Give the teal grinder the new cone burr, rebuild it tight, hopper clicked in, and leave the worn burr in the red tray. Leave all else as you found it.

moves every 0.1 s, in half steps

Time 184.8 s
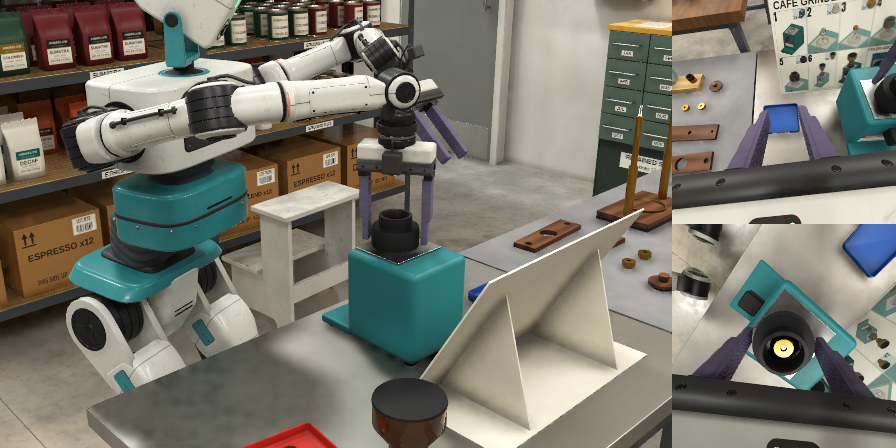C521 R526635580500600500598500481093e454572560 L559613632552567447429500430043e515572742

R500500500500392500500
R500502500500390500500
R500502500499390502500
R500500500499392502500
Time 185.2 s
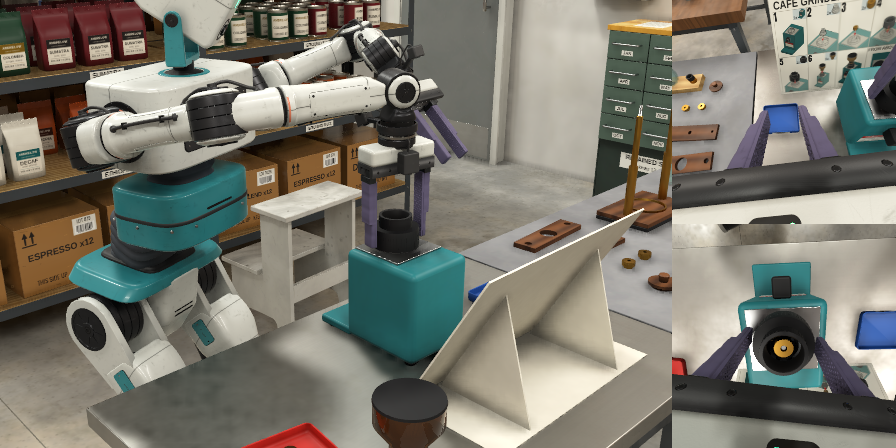C521 R526635580500600500580500560093e454574559 L559613632552567447429500430043e515572742

R500500500500392500500
R500500500500394500500
R500500500500418500500
R500500500500446500479
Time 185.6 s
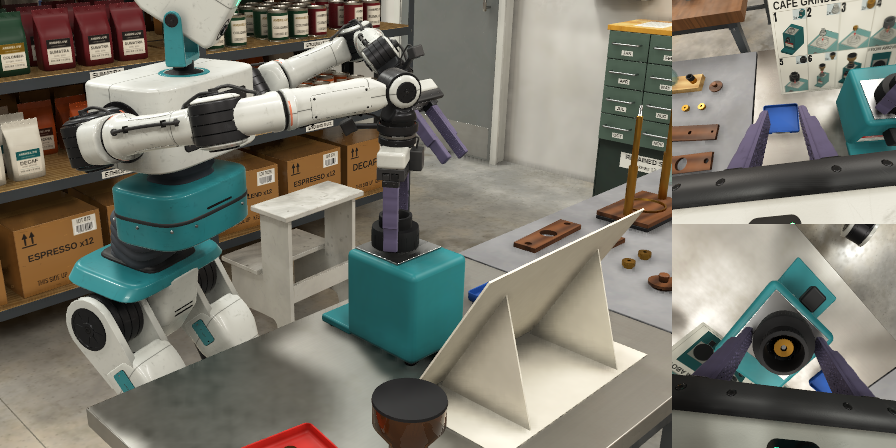C521 R526635580500600500519500598093e454576559 L559613632552567447429500430043e515572742

R500500500498472499500
R500500500498490499500
hold
R500500500500500500500
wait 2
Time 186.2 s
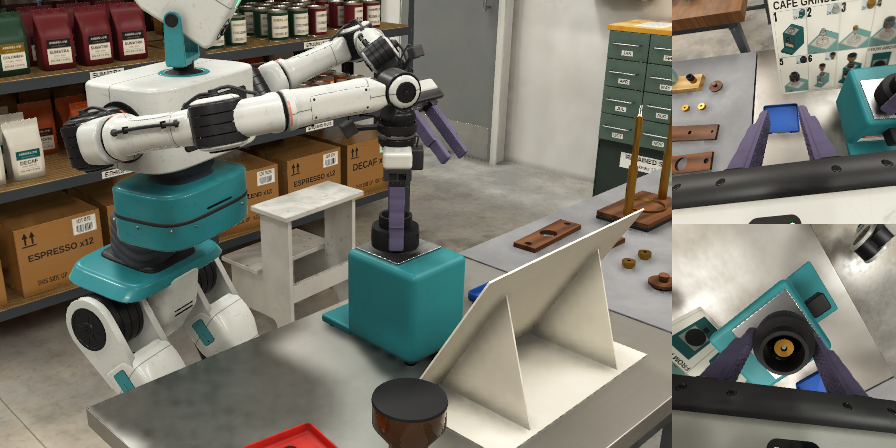C521 R526635580500600500505500600083e454576559 L559613632552567447429500430043e515572742

hold
hold
R500500500500546500500e497490501
R500500500500592500500
R500500500500608500500
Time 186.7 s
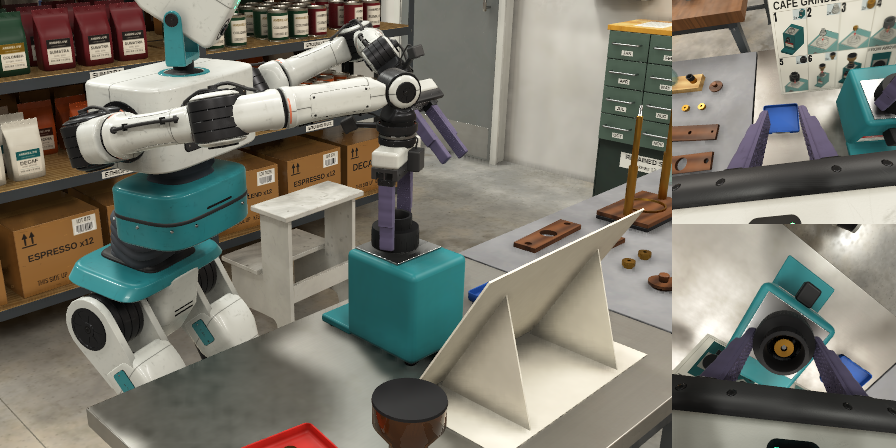C521 R526635580500600500548500588083e454574559 L559613632552567447429500430043e515571742

R500500500500610500500
R500500500500610500500
R499500502500610500500
R499500502500610500500
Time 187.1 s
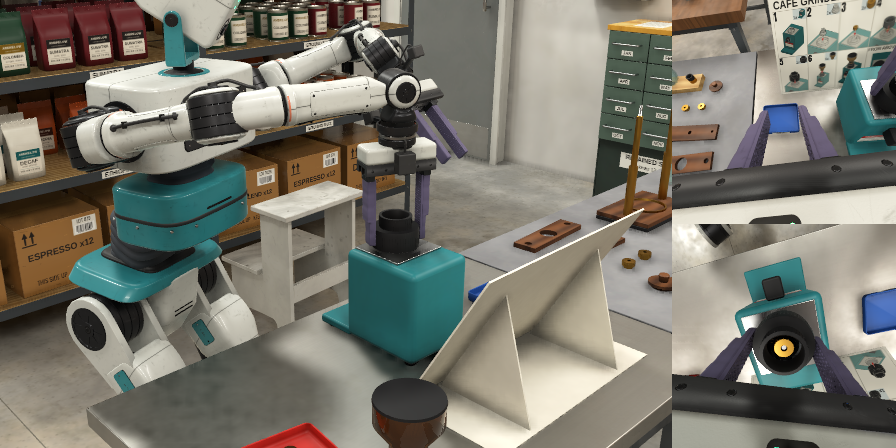C521 R526635580500600500597500523083e454573559 L559613632552567447429500430043e515571742

R499500502500608500500
R500500500500608500500e497486503
R502500501500610500500
R502500501500610500500
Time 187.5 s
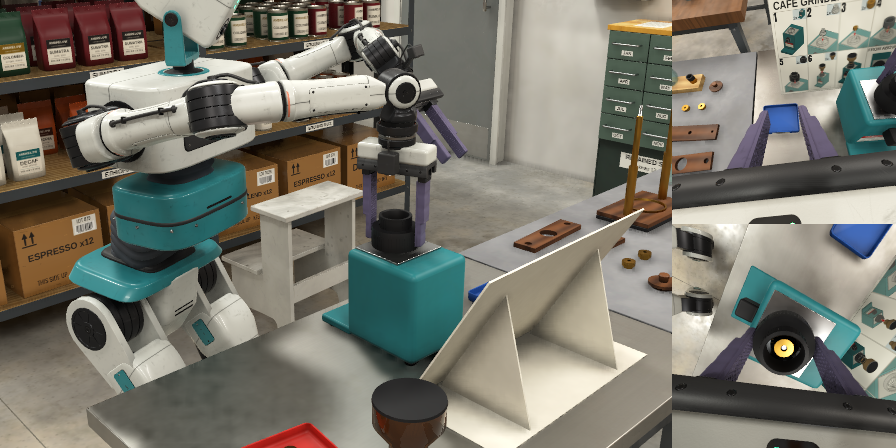C521 R526635580500600500583500444083e454571560 L559613632552567447429500430043e515571742

R502500501500610500500
R502500501500610500500
R502500501500608500500
R502500501500608500500
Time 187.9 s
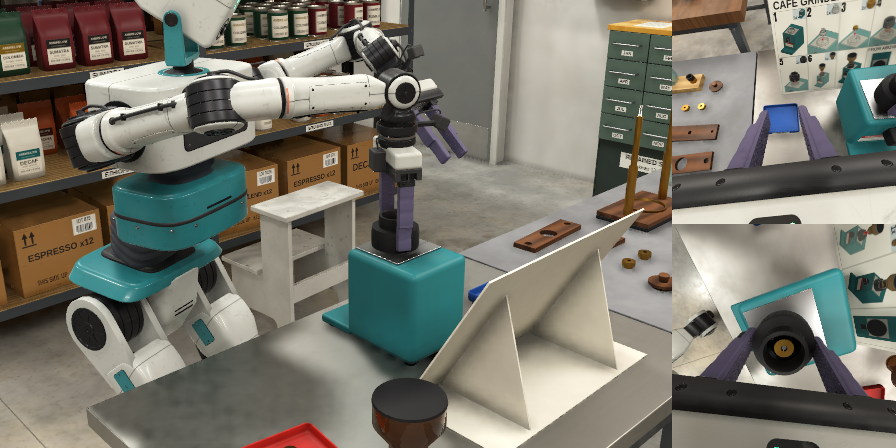C521 R526635580500600500514500401083e453569561 L559613632552567447429500430043e515571742

R502500501500610500500
R502500501500610500500e497482509
R502500501500610500500
R502500501500610500500
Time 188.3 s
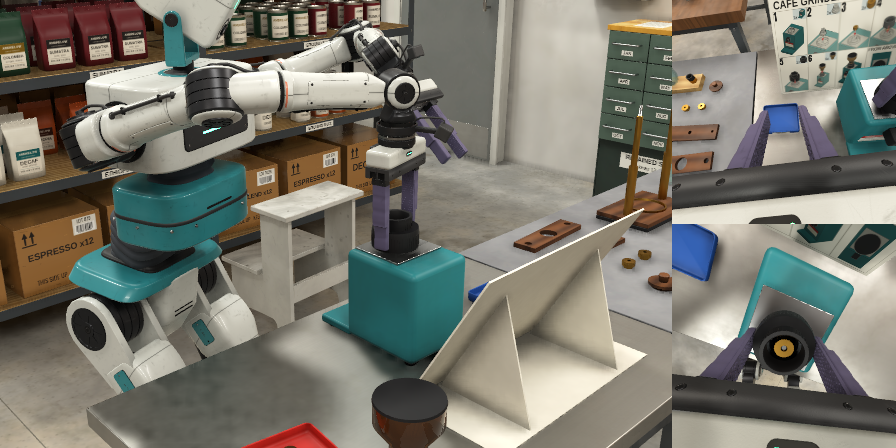C521 R526635580500600500436500423083e453566562 L559613632552567447429500430043e515572742

R502500501500610500500
R500500500500610500500
R500500500500608500500
R500500500500608500500
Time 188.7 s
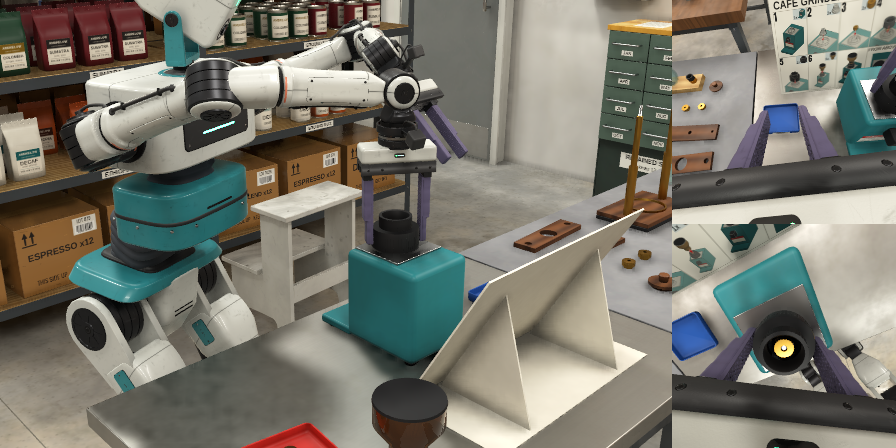C521 R526635580500600500400500496083e453564563 L559613632552567447429500430043e515571742

R500500500500610500500
R500500500500610500500
R500500500500604500500
R500500500500582500500
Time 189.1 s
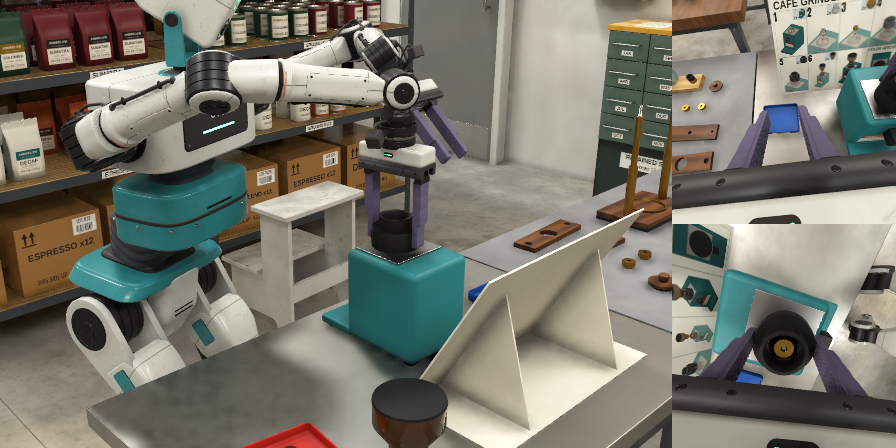C521 R526635580500600500427500568083e453561565 L559613632552567447429500430043e515571742

R500500500500556500510
R500500500500528500500
R500500500500510500500
hold
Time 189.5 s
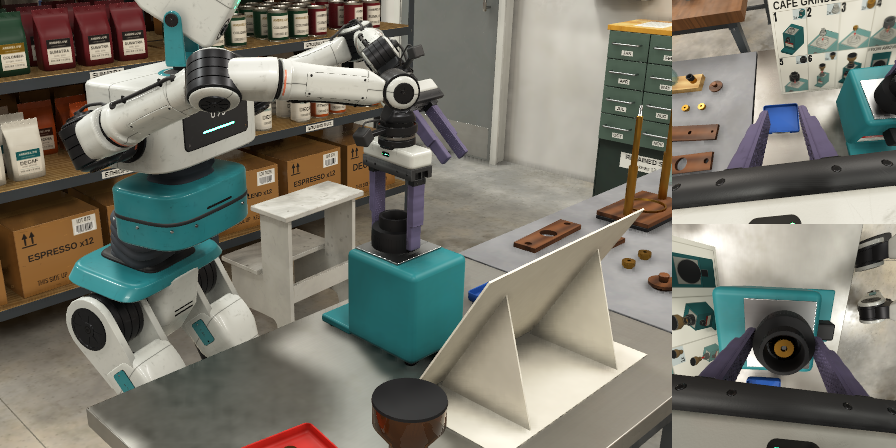C521 R526635580500600500441500581093e452561566 L559613632552567447429500430043e515571742

hold
hold
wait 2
R500500500500454500500e500500500
R500500500500408500500
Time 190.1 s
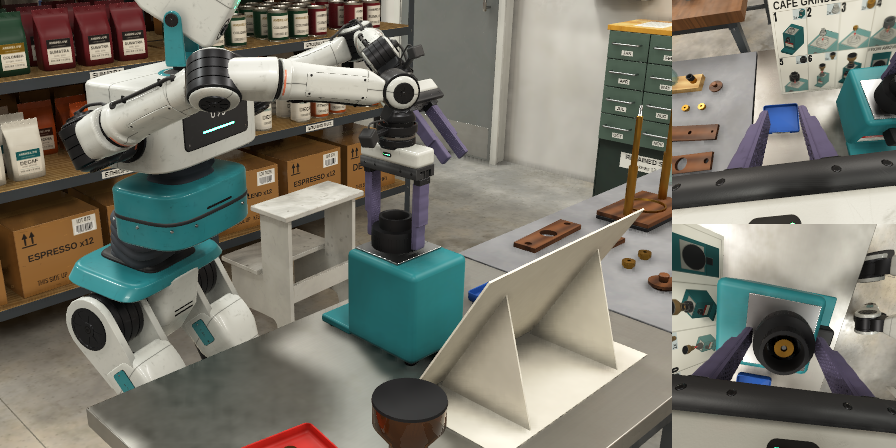C521 R526635580500600500424500565093e452561566 L559613632552567447429500430043e515571742

R500500500500392500500
R500500500500390500500
R500500500500390500500
R500500500500390500500
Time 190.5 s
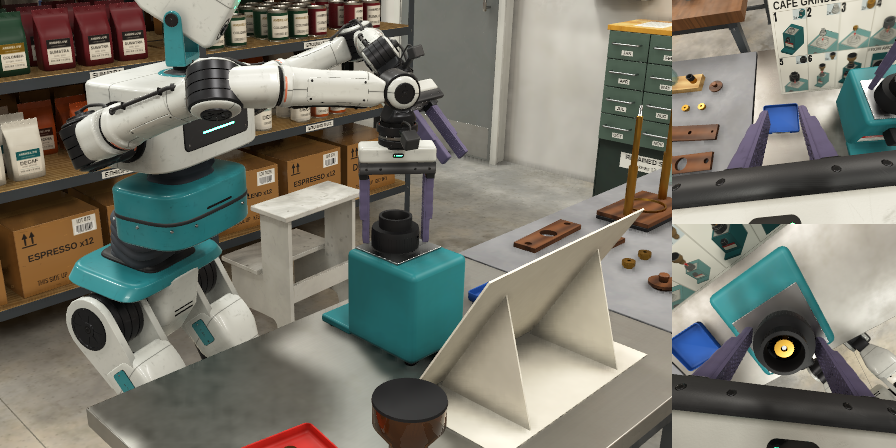C521 R526635580500600500401500487093e453564564 L559613632552567447429500430043e515571742

R500500500500390500500
R500500500498390499500
R500500500498390499500
R500500500500392500500
